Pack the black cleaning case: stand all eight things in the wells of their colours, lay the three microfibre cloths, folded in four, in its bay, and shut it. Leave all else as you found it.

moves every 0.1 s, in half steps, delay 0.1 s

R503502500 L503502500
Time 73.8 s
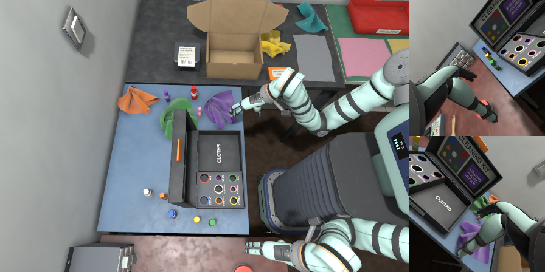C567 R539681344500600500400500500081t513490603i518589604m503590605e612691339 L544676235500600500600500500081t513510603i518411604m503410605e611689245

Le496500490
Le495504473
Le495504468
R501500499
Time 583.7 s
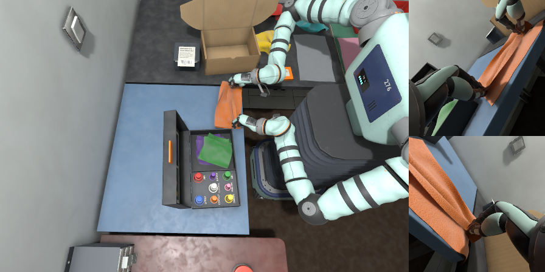C567 R534713398470593523406467508000t512534605i518538604m505542607e593661454 L535713348460591513582542462000t515463604i519457606m503463605e584675260

R517500502501502496500 L507502498
R514502503501500496500 L507500498
R511500503 L506500497
R510500501501500499500
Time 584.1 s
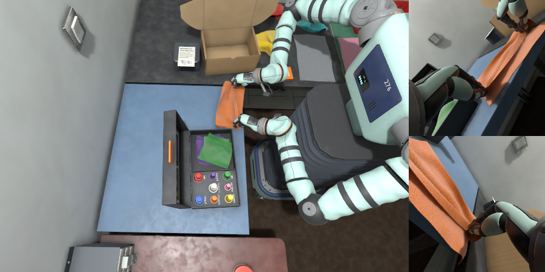C567 R537713398472593523405470508000t512534605i518538604m505542607e595661455 L536712348460591513582542462000t515463604i519457606m503463605e584675260

hold
L503502497
hold
hold
R501498501500500497500 L500498497499500499500
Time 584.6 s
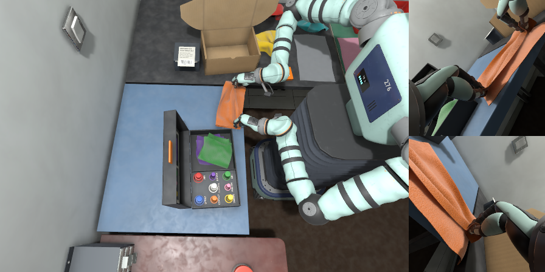C567 R538713398473594523405470508000t512534605i518538604m505542607e595661455 L536712348460591513582542462000t515463604i519457606m503463605e584676260

R499492501498500496500 L497492497498500496500e486486497
R492484503497500494500 L493484496497500492500
R487478502496498493500 L490478496495500487500
R483472500496496490500e480464509 L484470496495500485500
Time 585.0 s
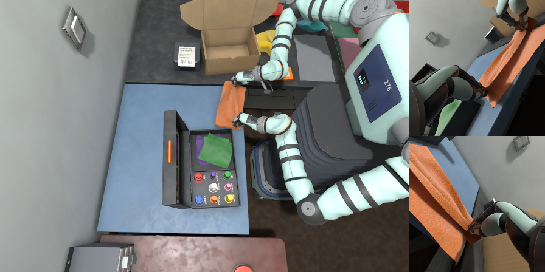C567 R537710398476595520404474508000t511534605i518538604m505542607e594659456 L535710348464593511584537461000t515463604i519457606m503463605e582673260

R479466502494498489500e478458509 L482466496495500482500
R476468502494498489500 L479468496495500482500
R472472501495498487500 L474472498495500482500
R468474502495498487500 L467476496494500483500
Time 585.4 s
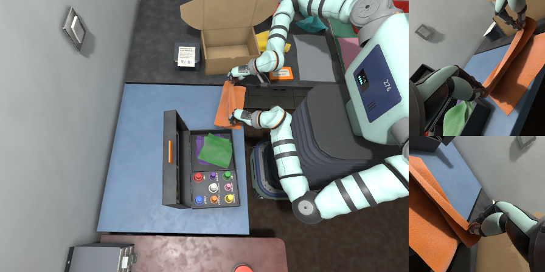C567 R533704398483597516402481507000t511534605i518538604m505542607e591652458 L532704348475597509588526459000t515463604i519457606m503463605e576667261

R463476501496498490500 L465478497494500486500
R462478499496498490500 L462478497494500486500e469456512
R462480499497500489500 L460480495495500485500
R463482501497500489500 L460482495495500485500m501507496
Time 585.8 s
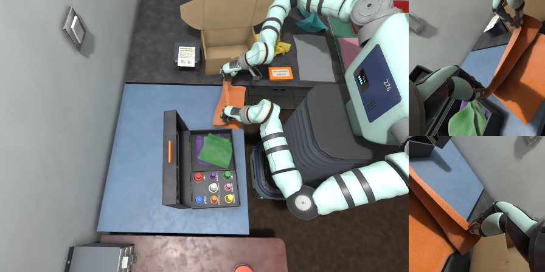C567 R525699397491599512401490506000t511534605i518538604m505542607e586646457 L524699348487599504590514458000t515463604i519457606m503463605e570659263

R463484501497498492500 L463482495495500487500
R463486501498498493500 L465486497496500490500
R465490499498500493500 L466490495497500492500
R467496499 L469496495497498494500
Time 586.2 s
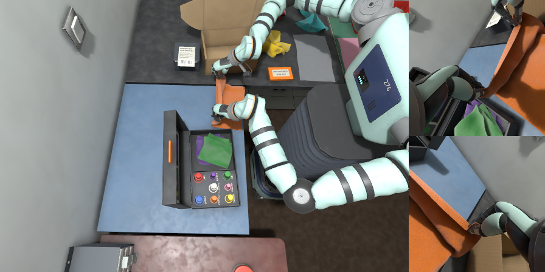C567 R516695397499600509400499505000t511534605i518538604m505542607e582643454 L515695347498600501590502457000t515463604i519457606m503463605e565652267

R470500499 L469502495
R473504499500500500500 L472506495500500500500
R473506499 L473508494
R470506499 L472508495
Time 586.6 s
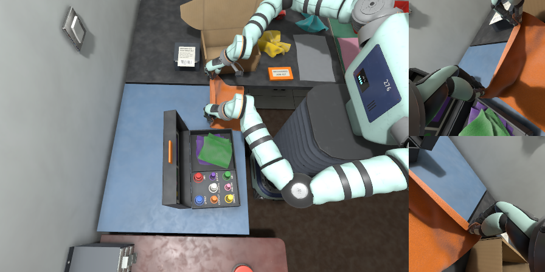C567 R510695397501600508400500505000t511534605i518538604m505542607e579643451 L509695347500600500591500458000t515463604i519457606m503463605e564650270

R470506499 L472508495
R472506501 L473508494
R473506499 L473508494
R476506499 L476508493
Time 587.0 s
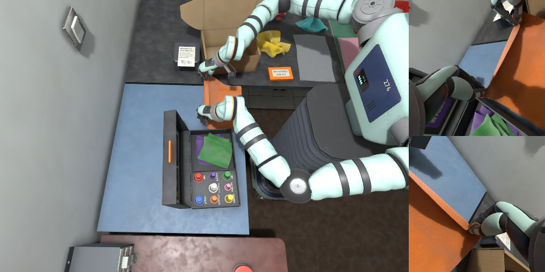C567 R502697396501600508400500505000t511534605i518538604m505542607e576644447 L501696346500600500591500458000t515463604i519457606m503463605e563650273

R480506500 L480506495
R487504502 L487504496
R493502502 L493504496
R497500500
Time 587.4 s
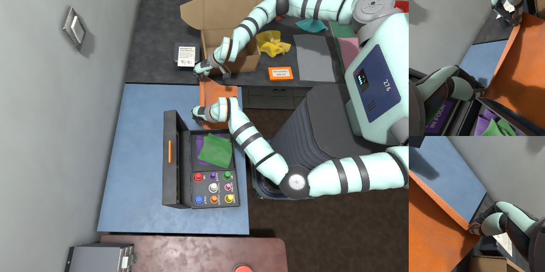C567 R498698396501600508400500505000t511534605i518538604m505542607e574645444 L497697346500600500591500458000t515463604i519457606m503463605e562649275

hold
hold
R504500501503500503500 L504500496
R510498501503500506500 L510498496502500504500
R518496501503500508500e507494513 L520494497506498508500
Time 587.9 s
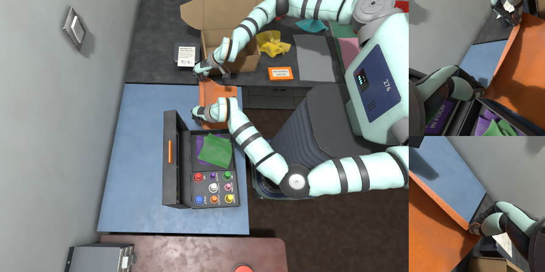C567 R498698396500600509400499505000t511534605i518538604m505542607e574645444 L497697346500600500591500458000t515463604i519457606m503463605e562649275

R526494502505500513500 L528490497506498511500
R531492502507500518500 L532488495506500514500
R535492501508502521500 L537488496507500515500
R535492501505502521500 L538486495509500517500
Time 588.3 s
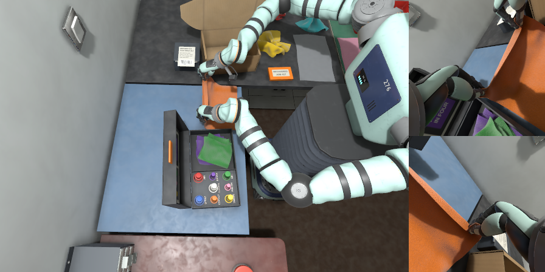C567 R503696396490599511401489505000t511534605i518538604m505542607e577645448 L502694346491600504590510458000t515463604i519457606m503463605e564652269

R535494501506500520500 L538488495509500517500e513514469
R535498501505502518500 L540496496507500515500
R535504501505502518500 L540504496506500514500
R537510502505502515500 L538508498506498514500
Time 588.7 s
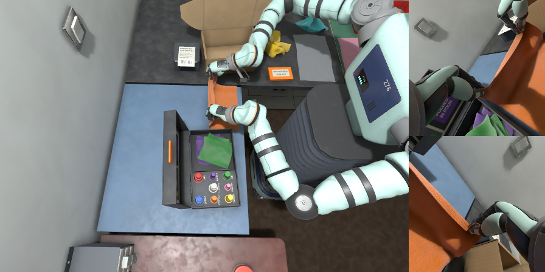C567 R510694396475596514404474505000t511534605i518538604m505542607e582648452 L510692346479597510588523459000t515463604i519457606m503463605e568656262

R537514502505502513500 L541514498506498514500
R537514502506504511500e516516504 L541516498505500513500
R535516501506504511500 L540516496505500513500
R533516501505502513500 L537516496506500511500
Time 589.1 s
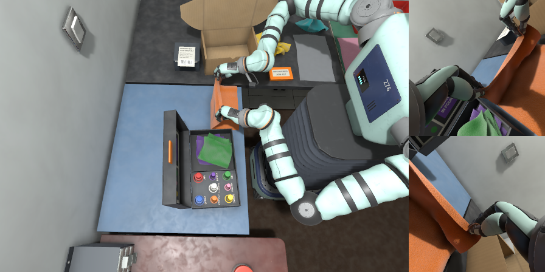C567 R517696396465592517407464506000t511534605i518538604m505542607e587653454 L518694346469594513585534460000t515463604i519457606m503463605e574663259

R527512501504502510500 L531514496504500510500
R520510502503502506500 L523510497502500507500
R513508501502502504500 L514508497502498504500
L507506498
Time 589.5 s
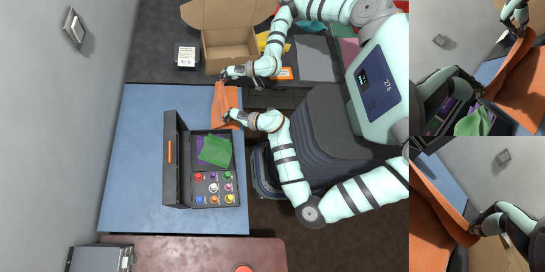C567 R523698396459589520410457506000t511534605i518538604m505542607e590657454 L524696346462591516582541461000t515463604i519457606m503463605e579669257

hold
L503502497
hold
hold
R503502503 L503504497
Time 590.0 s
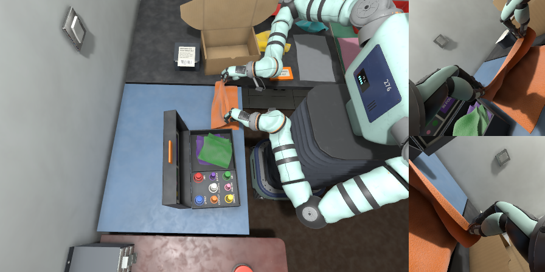C567 R523699396458589520410456507000t511534605i518538604m505542607e591658454 L525696346461591516582542462000t515463604i519457606m503463605e580670258

R506506503 L506506497
R509510503501500499500 L510510498
R510512501503500497500 L513514498e501502499
R513516501 L516518498499500501500
